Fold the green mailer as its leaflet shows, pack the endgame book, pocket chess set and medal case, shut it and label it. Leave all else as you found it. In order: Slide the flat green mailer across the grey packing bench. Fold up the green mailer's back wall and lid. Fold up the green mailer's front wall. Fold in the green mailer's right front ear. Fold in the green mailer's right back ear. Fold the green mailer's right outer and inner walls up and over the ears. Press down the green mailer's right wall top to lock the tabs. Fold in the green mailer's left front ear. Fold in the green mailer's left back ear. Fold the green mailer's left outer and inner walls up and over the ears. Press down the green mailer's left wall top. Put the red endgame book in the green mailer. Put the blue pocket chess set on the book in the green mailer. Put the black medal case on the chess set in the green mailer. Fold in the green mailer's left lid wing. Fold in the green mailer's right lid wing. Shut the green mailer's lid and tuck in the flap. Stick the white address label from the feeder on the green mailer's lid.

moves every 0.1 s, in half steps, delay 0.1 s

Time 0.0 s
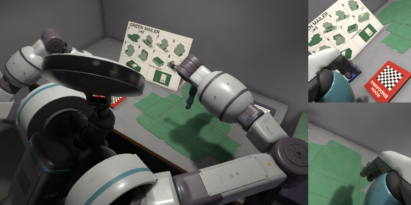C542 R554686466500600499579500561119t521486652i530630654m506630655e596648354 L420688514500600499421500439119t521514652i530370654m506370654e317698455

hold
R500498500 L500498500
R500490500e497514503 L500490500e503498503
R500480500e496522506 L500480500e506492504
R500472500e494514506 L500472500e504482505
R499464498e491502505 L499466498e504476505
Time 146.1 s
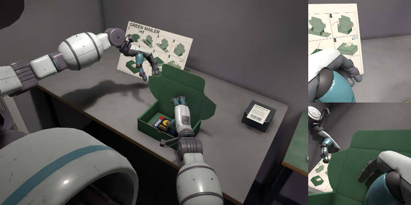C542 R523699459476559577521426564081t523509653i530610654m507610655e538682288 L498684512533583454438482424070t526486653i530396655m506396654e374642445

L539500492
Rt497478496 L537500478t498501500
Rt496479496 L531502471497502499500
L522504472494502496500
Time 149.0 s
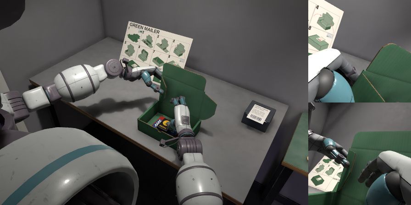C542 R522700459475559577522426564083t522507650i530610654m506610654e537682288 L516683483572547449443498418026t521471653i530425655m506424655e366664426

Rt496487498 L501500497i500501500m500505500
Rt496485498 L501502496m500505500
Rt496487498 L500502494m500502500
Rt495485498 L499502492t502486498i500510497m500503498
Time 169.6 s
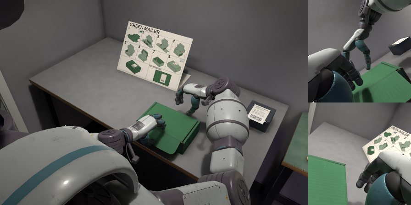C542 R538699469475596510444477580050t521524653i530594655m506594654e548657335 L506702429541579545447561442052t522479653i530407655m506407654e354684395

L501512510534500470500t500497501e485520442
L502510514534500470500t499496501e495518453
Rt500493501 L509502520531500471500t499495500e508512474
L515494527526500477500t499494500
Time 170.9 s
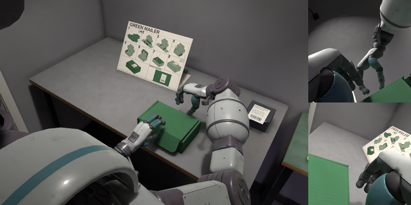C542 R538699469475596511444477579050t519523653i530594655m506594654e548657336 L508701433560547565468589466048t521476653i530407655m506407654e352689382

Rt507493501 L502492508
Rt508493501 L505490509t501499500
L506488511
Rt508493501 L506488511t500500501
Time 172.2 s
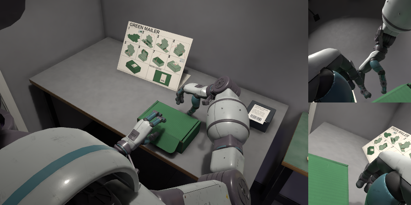C542 R538699469476596511443477579050t521523653i530594655m506594654e548657336 L508698433560546565469589466053t522477653i530404655m506403655e351688382

Rt510492501 L501510504488500508500t499525498i500489500m500489500
L501512504486500509500t499521498
L501510504488498508500t500515498
L501510504488498508500t500508499
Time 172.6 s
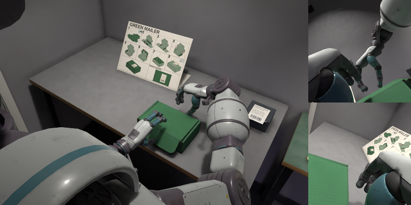C542 R538699469476596511443477579050t521523653i530594655m506594654e548657336 L508700432557555561464584459089t521500652i530391655m506390655e351688381

L503510501488500508500t500502500
L503510501489500510500t501498501
L503510503489500510500t501495501
L503512503488500508500t501493501
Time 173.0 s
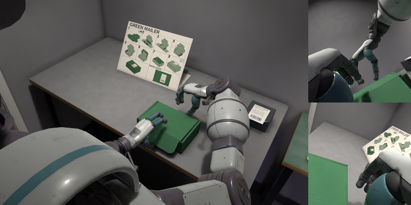C542 R538699469476596511443477579051t523522653i530594655m506594654e548657336 L508702432553564556459577451096t520506652i530390655m506389655e351688382

Rt507493500 L503512503486500509500t501493501
L504510505488500508500t501493500
L504506505493500504500t501494500
Lt501494500
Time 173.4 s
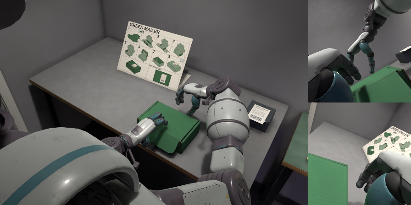C542 R538699469476596511443477579051t523522653i530594655m506594654e548657336 L508705432548572550454569444090t521500653i530390655m506389655e353687386

Rt506494501 Lt501494501
hold
Lt501494501
L503504501
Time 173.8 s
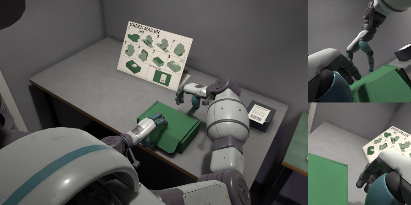C542 R538699469476596511443477579051t523522653i530594655m506594654e548657336 L508705432547573549453568444087t521497653i530390655m506389655e353687386

Rt505494501 L503506501t502493501
Rt505494502 L503508503
L503508503
hold
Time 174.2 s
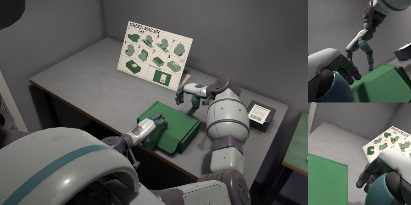C542 R538699469475596511444477579051t522522653i530594655m506594654e548657336 L508707433547573549453568444085t521495653i530390655m506389655e353687386

Rt505495501
hold
Lt502496500
Rt504495500 L501502502503500497500
L497500497513500489500t502497500
L493500492525500481500e487514454
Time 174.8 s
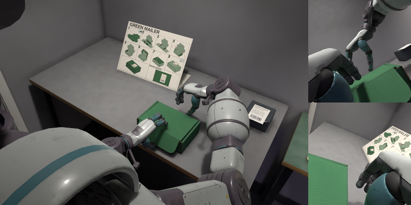C542 R538699469476596511444477579051t522523654i530594655m506594654e548657336 L508707432549572550454570445084t521494653i530390655m506389655e353688385

L489502487532500477500e487514452
L489504487534500476500e492510463
L491506486534500476500e498504482
L492504488532500477500t500499500e504500501
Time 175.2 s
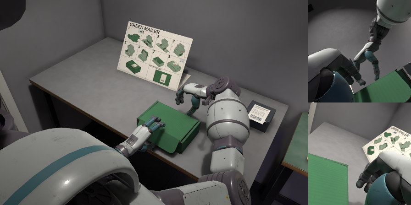C542 R538699469476596511444477579050t522523653i530594655m506594654e548657336 L506706430558551563466586462083t523493653i530390655m506389655e350690377

L498500492520500485500
L503494501508500493500t499499500
L507490508t499499500
Rt504495501 L510488511
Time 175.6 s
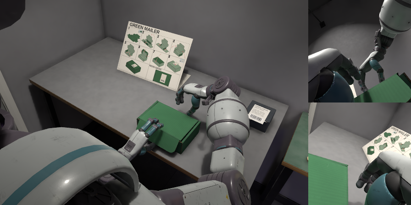C542 R538699469475596511444477579051t522523653i530594655m506594654e548657335 L505704429562538569474592472085t522494653i530390655m506389655e350690377

L511486513
L511484515t499498501
L512480517
L512478517
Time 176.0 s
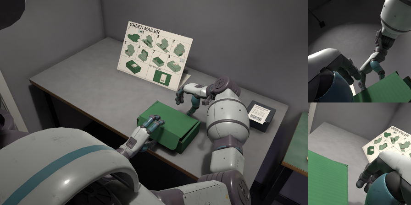C542 R538699469475596511444477579051t522523653i530594655m506594654e548657336 L507701431562538569474592472086t522496653i530390655m506389655e351690378

L508484512t499496500
Lt499496500
Rt503495500 Lt499496500
hold
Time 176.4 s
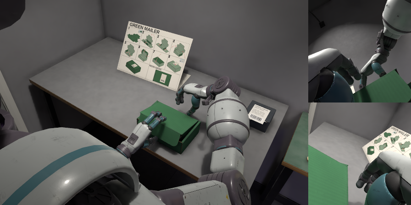C542 R538699469475596511444477579050t522523653i530594655m506594654e548657336 L508699432562538569474592472085t522495653i530390655m506389655e352690379

L503500503
L504490507
L508480512
L509474514500500500500
Rt504495501 L509472516496500501500
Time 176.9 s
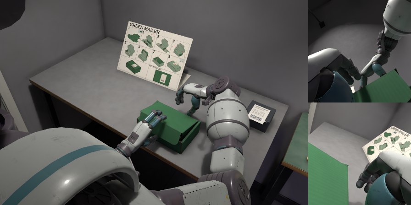C542 R538699469475596511444477579051t521523653i530594655m506594654e548657336 L509697433562538569474592472085t521494653i530390655m506389655e353690379

L512470519493500504500t499498500
Rt504496501 L516470522489500510500
L519474527483500514500
L520478529480500515500
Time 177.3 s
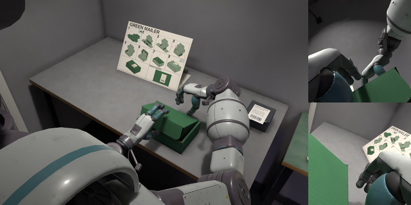C542 R538699469475596511444477579050t521523653i530594655m506594654e548657336 L511691437560545566470589467084t522494653i530390655m506389655e355690379

L520486529476502516500
L519494527474502517500
L518500524475500519500t499498499
L514502518476500518500
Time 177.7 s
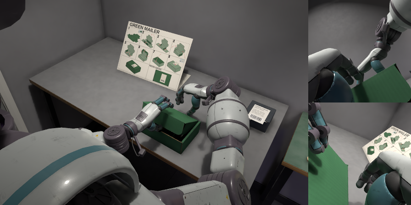C542 R538699469475596511444477579050t521523653i530594655m506594654e548657336 L515688442554562557460578452085t521494653i530390655m506389655e360689387

Rt504496501 L507502510485502511500t499498500
L503502503493502504500t499498500
Rt504496502 L501502502498500501500
hold
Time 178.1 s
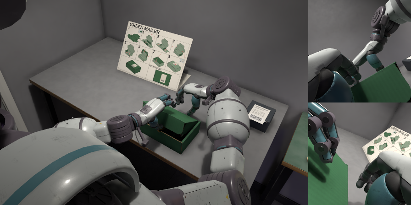C542 R538699469475596510444477579050t522523653i530594655m506594654e548657336 L516689444548573549453568444085t521495653i530390655m506389655e363686394

L501502504500500500500t500497501i500502500m500502500
Rt504495501 L504508505492500507500t501498501i500505500m500505500e505490522
L504512507481500512500i500509500m500509500e514484537
Rt504495500 L505514509478500516500t501499500i500505500m500510500e520482542
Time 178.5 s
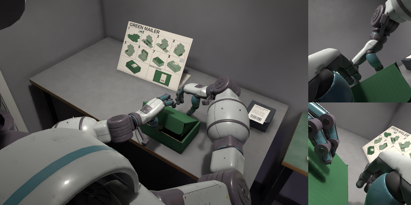C542 R538699469475596510444477579049t521524654i530594655m506594654e548657336 L517690444546575547452566442083t521495653i530391655m506391655e363686396

L504516507476500516500t501500500i500505500m500505500
Rt504495500 L504512505478500516500i500501500m500499500
L503510501482500514500t500493501i500504500m500499500
L503510501483500512500
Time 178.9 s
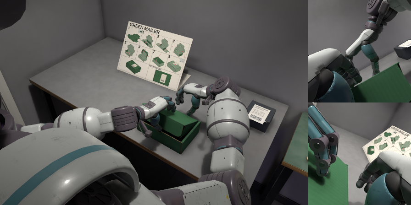C542 R538699469475596510444477579050t521523653i530594655m506594654e548657336 L517693444537587534445550433077t521496653i530398655m506399655e367682404

L501510502485500511500i500503500m500502500
L501508502486500509500t501494500i500502500
L499508498486500509500m500502500
L500508500485500511500i500502500
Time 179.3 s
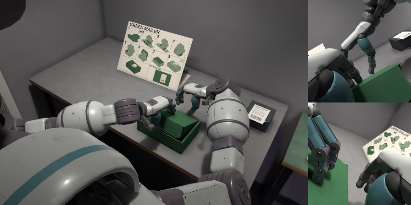C542 R538699469475596510444477579050t521523653i530594655m506594654e548657336 L516695444530592524442537428072t521492654i530401655m506399655e370680407

Rt503495501 L503508501485500511500t500495500i500503500m500504500
L503510501488500508500m500504500
Li500502500
hold
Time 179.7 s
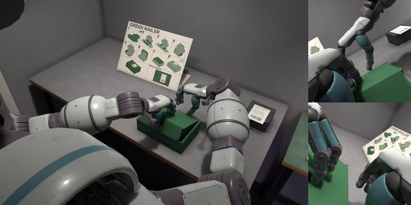C542 R538699469475596511444477579050t521523653i530594655m506594654e548657336 L516695444524596516440528425071t521491654i530401655m506397654e374679410

hold
L499504498505500496500
Rt504494500 L497496497512500492500e478502490
L497488499513500489500
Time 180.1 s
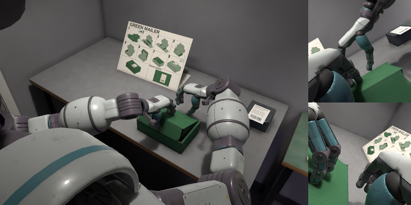C542 R538699469475596510444477579050t521523653i530594655m506594654e548657336 L516695443526595519440531426070t521490654i530401655m506398655e373679410

L501482502511500490500t501495500i500504500m500504500
Rt504494501 L503486503508500493500t500494500
Rt504495501 L504490507i500503500m500503500
L507498510501500497500t500493500i500503500m500503500
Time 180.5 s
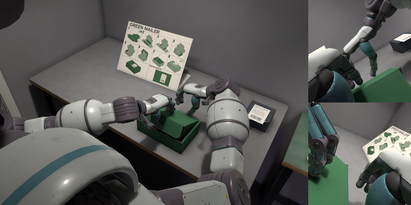C542 R538699469475596511444477579051t521522653i530594655m506594654e548657336 L516691443531591526442540429064t521488654i530405655m506403655e370680408

L506504511t500495500i500496500m500498500
Lt500494500
Rt504496501 L501502504t500494499
R501502502500500500500 L501502502500500500500t500493499
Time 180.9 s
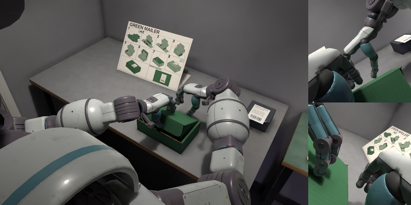C542 R538699469475596511444477579051t521522653i530594655m506594654e547657335 L517691444532591526442540429064t521486654i530403655m506402655e370680408

hold
Lt500494500
Rt503498501
L500502500
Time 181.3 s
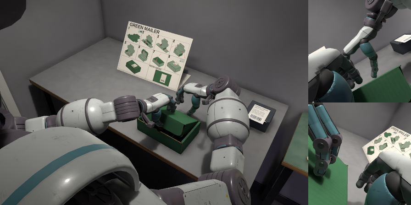C542 R538699469476596511443477579052t523521653i530594655m506594654e548657336 L517691445531591526442540429061t521483653i530402655m506402655e370680408

hold
Rt502499500
R496512495499502503500 L501506502
R493520490499504504500t501500500 L503506501502500499500
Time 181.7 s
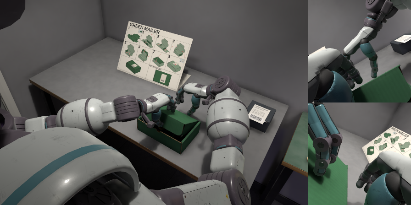C542 R538698469476596511443477579052t522521654i530594655m506594654e548657336 L517691444531591526442540429060t521482653i530402655m506402655e370680408

R493522490
hold
Lt501497500
Rt506496500 L501504504
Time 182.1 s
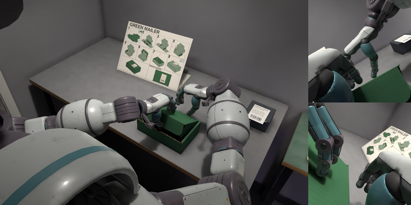C542 R538699468475596511445477580049t519525653i530594655m506594654e548657334 L517691444531591527442541429060t521482653i530402655m506402655e370680408

Lt501498500
L503506503495500504500t501498500
Rt506495501 L504512505490500507500
Rt507495502 L504516505490500507500
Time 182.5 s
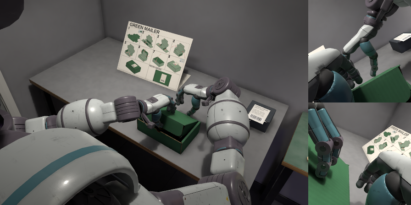C542 R538699468475596510445477580049t519525652i530594655m506594654e548657335 L517692444530592524441538428060t521482653i530402655m506402655e371680408

L504516505491500505500t501498500
L503514503491500505500
Rt507495501 L503512503490500507500t502497500
Rt507494501 L503512503488498508500
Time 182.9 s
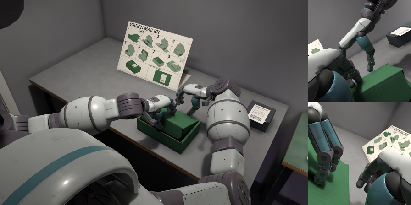C542 R538699468475596510444477580049t519524653i530594655m506594654e548657335 L517695444525595518440530426063t521484653i530402655m506400654e373679410

Rt508494501 L503510503486498509500
L501508502490500507500t500495500
Lt500494500
Rt508494501 L501504504496500501500t500493499
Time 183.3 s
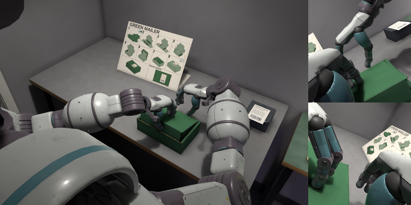C542 R538699468475596511444477580049t520524653i530594655m506594654e548657335 L516696444520597512439522424065t522486654i530402655m506400654e376678412

Lt500492499
Rt508493501 Lm501502500
Lt499494500i500497500m501500500
L501504502495500504500t499498500i500494500m501496500
Rt509493501 L499506498490500507500t499502500i500490500m500491500
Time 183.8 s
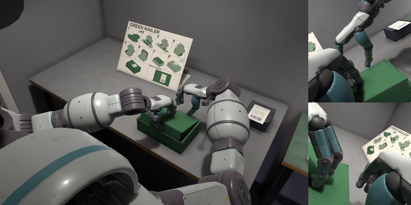C542 R538699468475596511444477580049t520524653i530594655m506594654e548657335 L516696444520597511439521424065t522486653i530400655m506399654e376678412

L497506499488500508500t499508500i500489500m500487500
L497508497486500509500t499514500i500489500m500483500
Rt508493502 L496508495486500509500t500515500i500490500m500483500
L496508495488500508500m500487500
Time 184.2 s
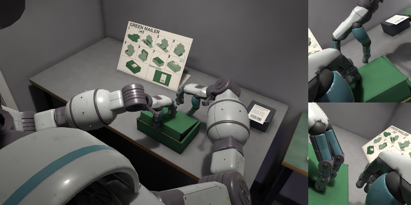C542 R538699468475596511444477580050t521524653i530594655m506594654e548657335 L515697443514599503438511423089t521495653i530387655m506383654e378677413

L497510497492502507500
Rt508493501 L497516497493500504500m500498500
L497520497495500504500m500502501
L496526495495500504500m500504501e496500501
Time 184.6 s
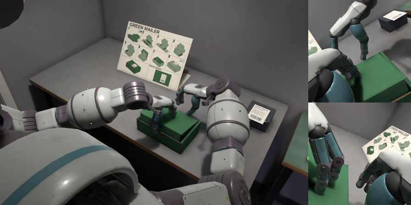C542 R538699468475596511444477580049t521524654i530594655m506594654e548657335 L514698441511599499438506422105t521502653i530381655m506372653e379677414

Rt508492501 L496528495493500504500m499507502
L496532495491500505500m499510502
L494534496490500507500m499512502
L495528497i500502500m500515502
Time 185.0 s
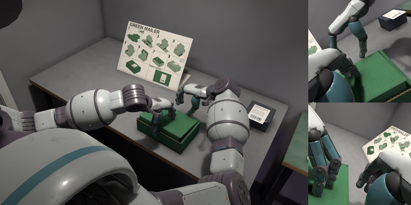C542 R538699468475596511444477580050t522524653i530594655m506594654e547657335 L514701440510599499437506422105t521502653i530381655m506374654e378677414

L498514501m500513502
Rt506491500 Lm500514502
Rt505491500 Lm499515502
Li500499500m499516502
R495516497 L497512497m499517502
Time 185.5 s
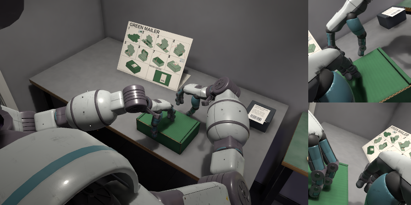C542 R538699468475596510444477580050t522523653i530594655m506594654e548657335 L514701440510599499437505422103t521502653i530382654m506376654e378677414

R498498494t504492501 L493490498m499517501
R503478491 L485462499m500516501
R524454469 L465428503494500502500
R545440443t498502500 L446408503m500493500
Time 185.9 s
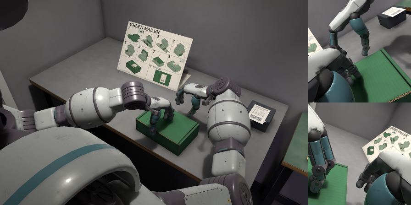C542 R538696467475596511445477580057t526516654i530594655m506594654e549658333 L511696440509600497437503422095t521502653i530382654m505393655e378677415

R556448425t496506500 L456440500m500489499
R554456426 L480482498
R538472454t497505500 Lm500495499
R516496484
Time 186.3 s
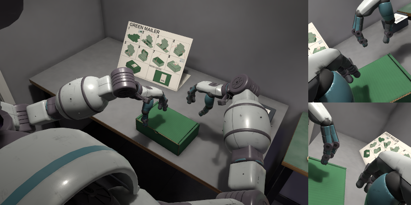C542 R550683453475596512445476580052t522521654i530593655m506594654e557656321 L504685440509599496437503422100t522502653i530382654m505383655e373673418

R500508500
R498506501
hold
R499506496500500500500
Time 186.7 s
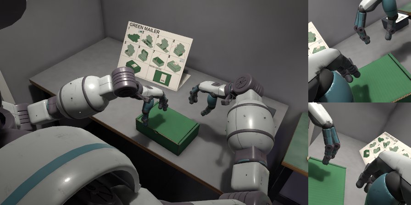C542 R550683452474596511445476580051t521523654i530594655m506594654e558656320 L504685441509600496437502422100t522502653i530382654m505382654e374673418

R499506498 L501506496
L499508496
hold
hold
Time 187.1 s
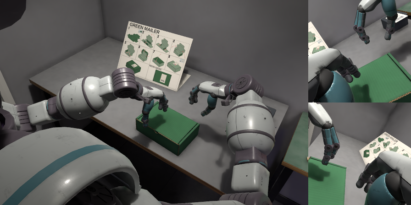C542 R550683452474596512445476580051t521523654i530594655m506594654e558656319 L504686440509600496437502422100t522502653i530382654m505382654e373673418

hold
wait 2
Rt500494501i500507502m500503501
Rt500483502i501515503m501514502
Rt500472500i503528500m502526501
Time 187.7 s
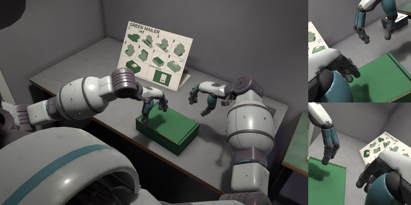C542 R550683452474596512445476580052t521522654i530595655m506594655e558656319 L504686440509600496437502422100t522502653i530382654m505382654e373673418

Rt500470498i503527498m503530500
Rt500479496i503518497m503524498
Ri501510497
Ri501504499
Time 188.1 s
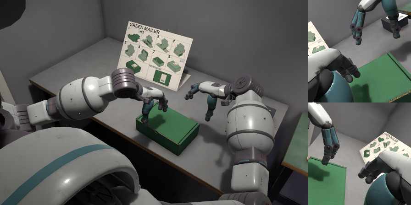C542 R550683452474596512445476580115t521491653i533626655m508625656e558656319 L504686440509600496437502422100t522502653i530382654m505382654e373673418

hold
hold
R536500486511524496500t500509502i500494501m500497500
R569498472523548495500t500512502i500491501m500494500
